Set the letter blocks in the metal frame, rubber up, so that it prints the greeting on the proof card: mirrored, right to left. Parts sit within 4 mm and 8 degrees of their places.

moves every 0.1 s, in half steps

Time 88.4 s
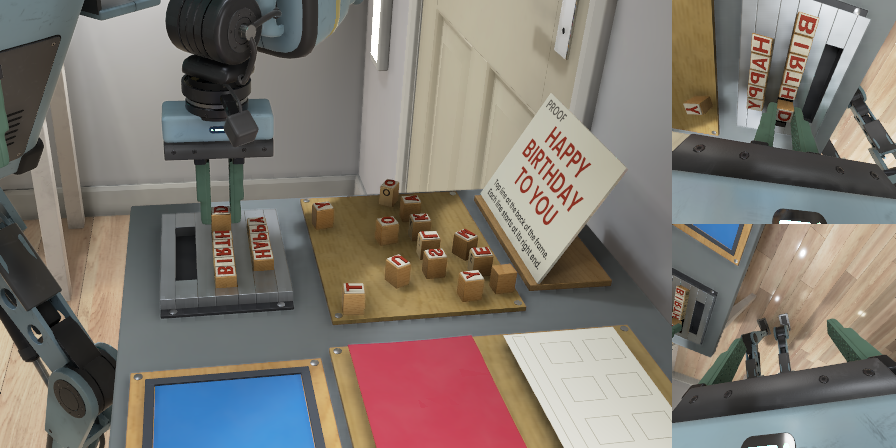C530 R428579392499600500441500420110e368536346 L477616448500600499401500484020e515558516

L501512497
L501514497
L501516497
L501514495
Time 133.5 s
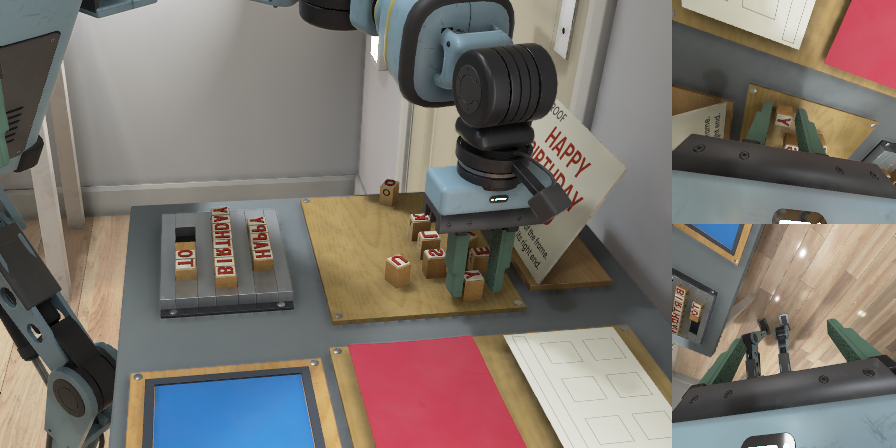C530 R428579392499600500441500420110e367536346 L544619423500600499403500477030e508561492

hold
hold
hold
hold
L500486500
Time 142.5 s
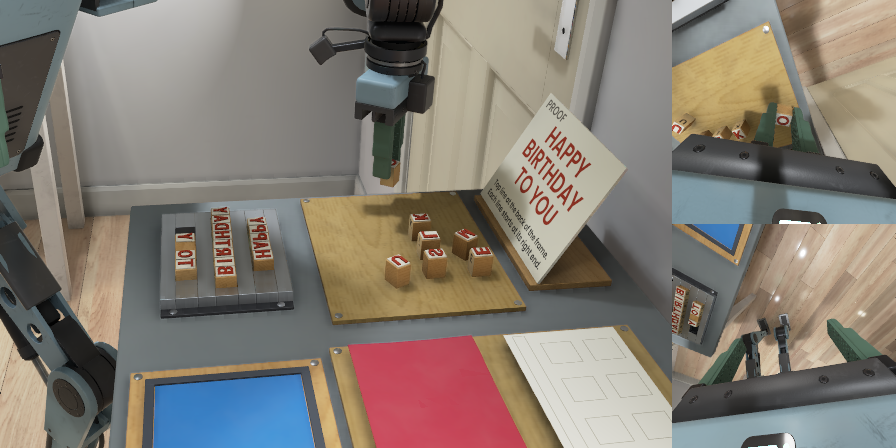C530 R428579392499600500441500420110e367535346 L524611474500600499542501591020e512558551

L474474487500514500500
L452486477500524500500e505486481
L430492467500534500500
L411496459500544500500
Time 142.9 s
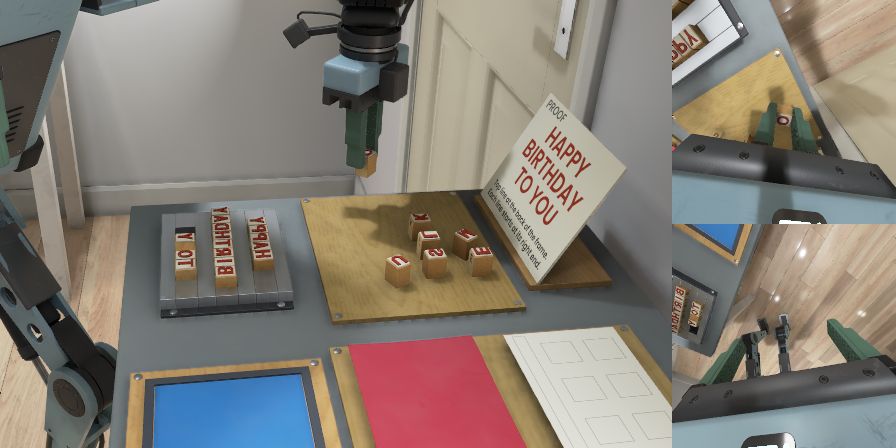C530 R428579392499600500441500420110e368536346 L514607469500600499557501582020e513555547

L401498453500550500500
L397498451501552502500
L397498451499550503500e508492426
L396500452498550501500
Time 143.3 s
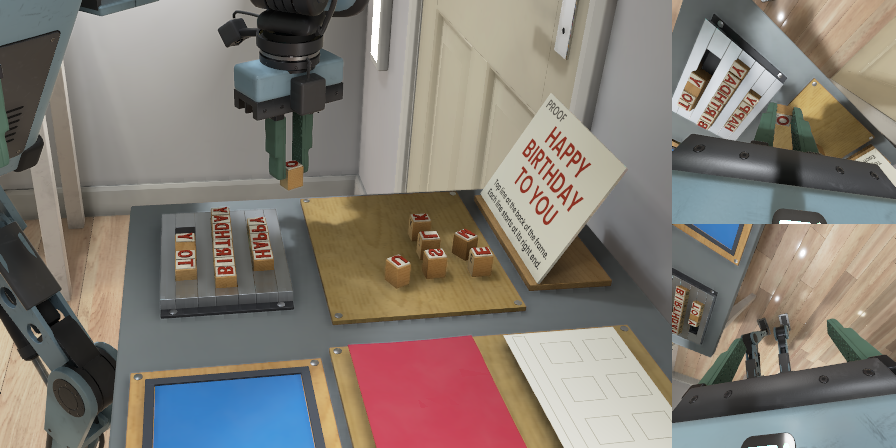C530 R428579392499600500441500420110e368535346 L492607459500600499583500555020e516555533

L399500454500550500500
L408500457500546500500
L422504462498538501500
L443518473498528501500
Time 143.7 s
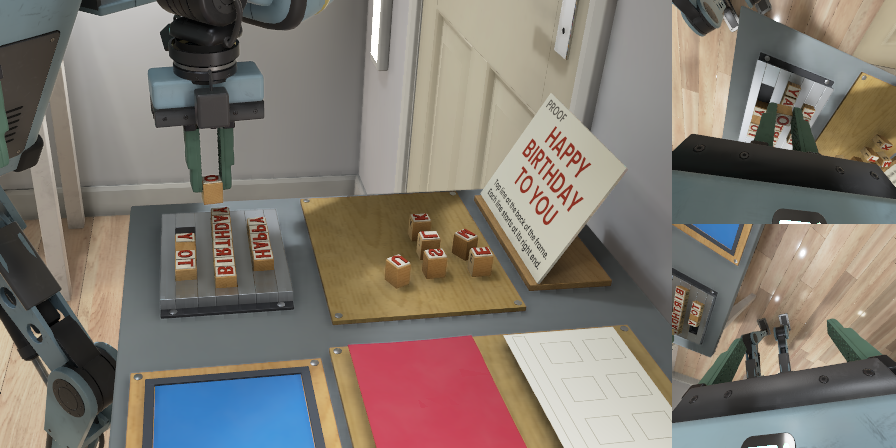C530 R428579392499600500441500420110e368535346 L472607450500600499597500525020e515555515

L465532483500520500500
L483540494
L492536498e499516494
L497522499e500508500
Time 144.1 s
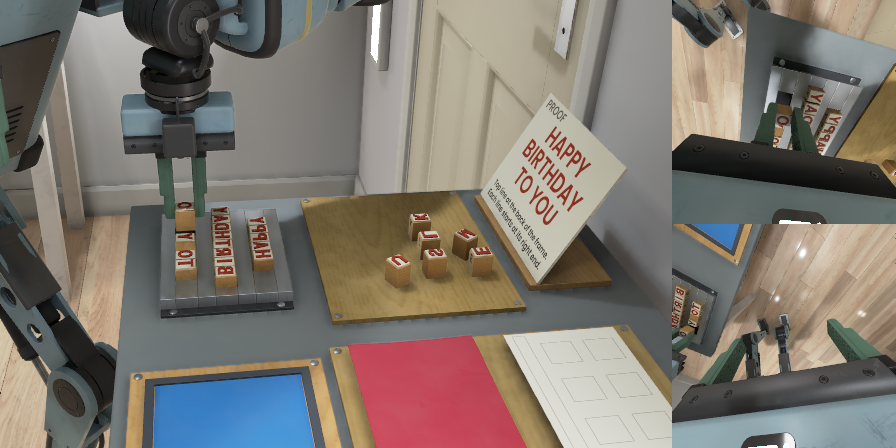C530 R428579392499600500441500419110e368535346 L467615448500600499599500516020e514559509

L499508498e500504500
Le501502502
hold
hold
L500502500
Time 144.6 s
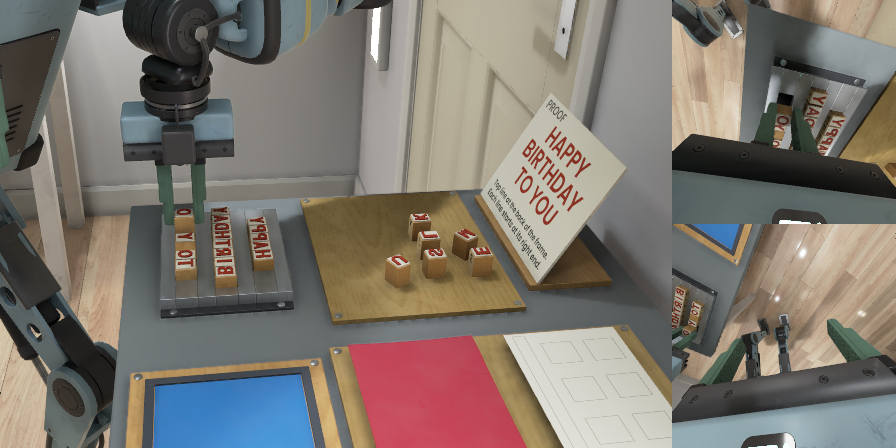C530 R428579392499600500441500420110e367535346 L467616447500600499599500516020e514560509

L502506499500502500500
L501512497
L501516497
L500516496
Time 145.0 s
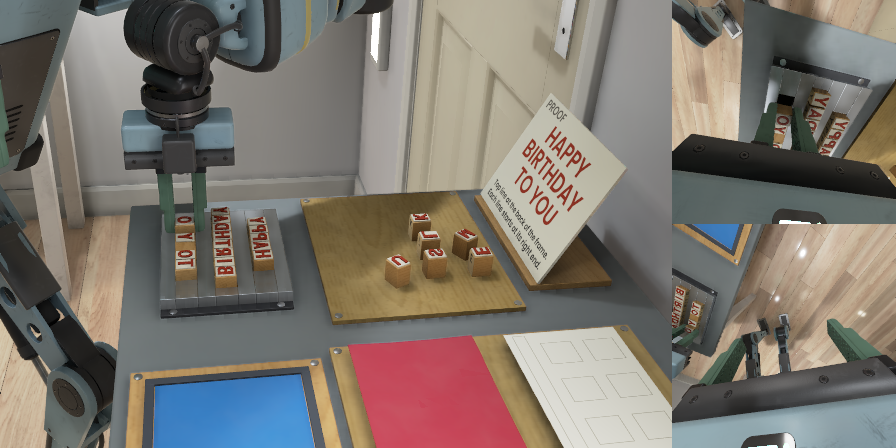C530 R428579392499600500441500420110e367535346 L467618447500600499599500515020e514561509

L500514493
L501510495
L501506497
L500504500
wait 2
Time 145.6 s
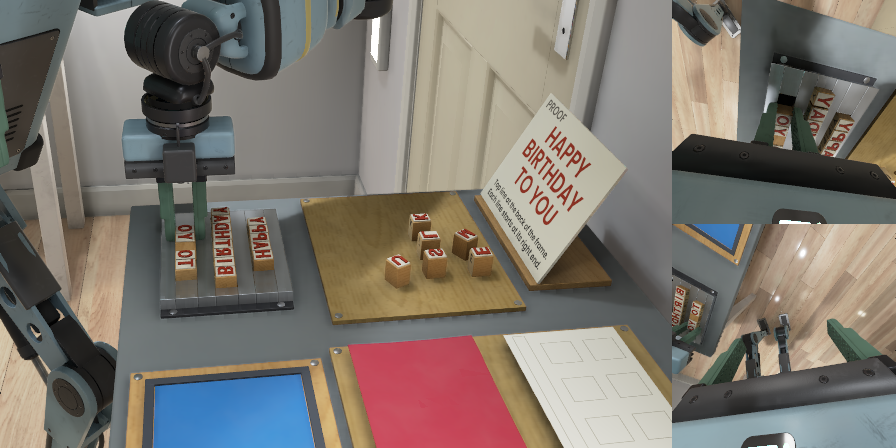C530 R428579392499600500441500420110e367535346 L467620446500600499599500515020e513562508

L500504500500500500512
hold
hold
hold
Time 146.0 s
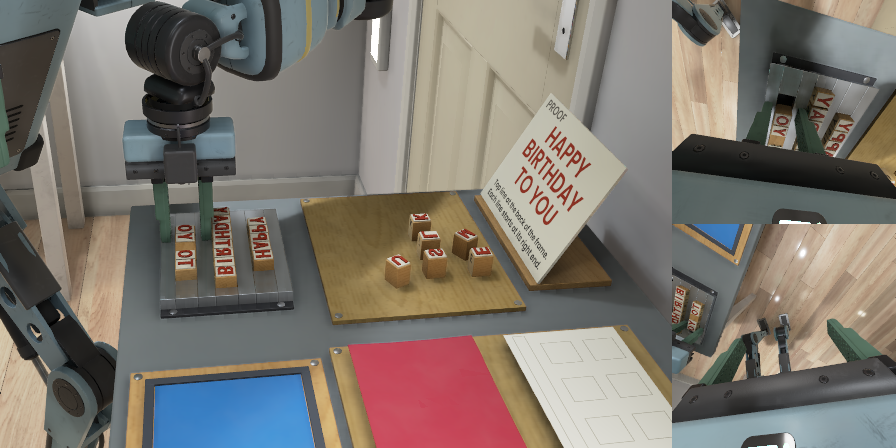C530 R428579392499600500441500420110e367535346 L468620446500600499599500515032e514562508

hold
hold
L498484501
L502464499500498500500
L513454495500486500500
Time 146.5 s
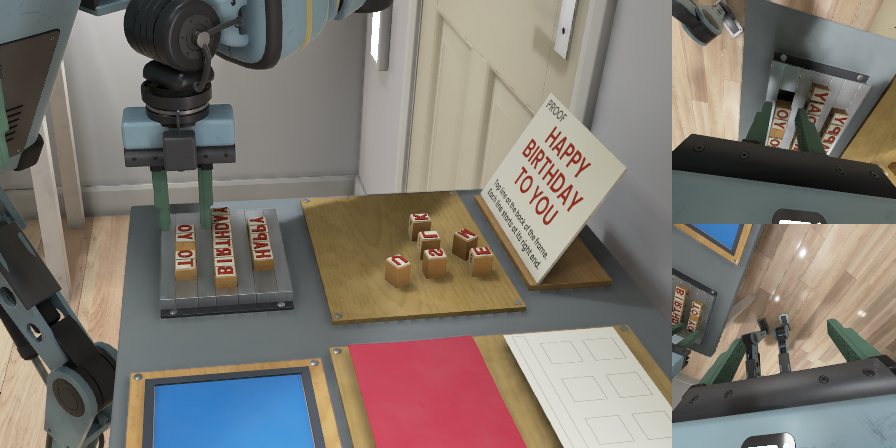C530 R428579392499600500441500420110e367535346 L468615446500600499599500517032e514560508

L528458493500472500500
L552470486500450500500e505476516
L572484481500428500500e505484520
L591492477500410500500e505494525
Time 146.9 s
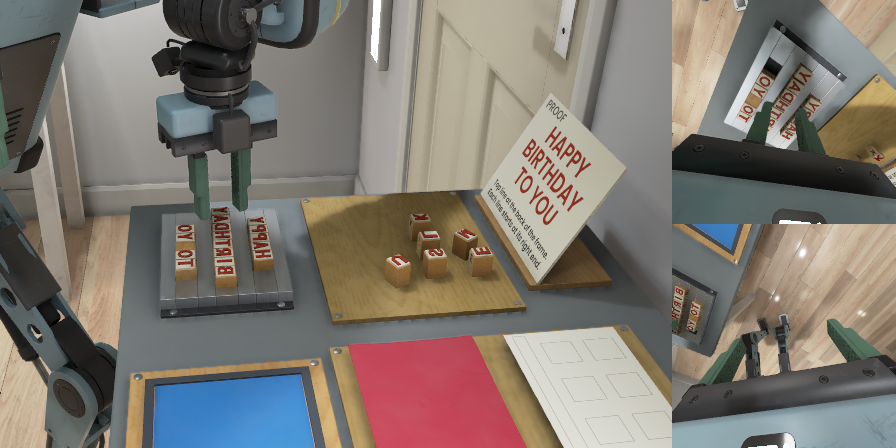C530 R428579392499600500441500419110e368536346 L480610443500600499582500557032e514556512

L601494474500402500500e502496515
L604500472500396500500e502498511
L604502472500396500500
L604504472500396500500
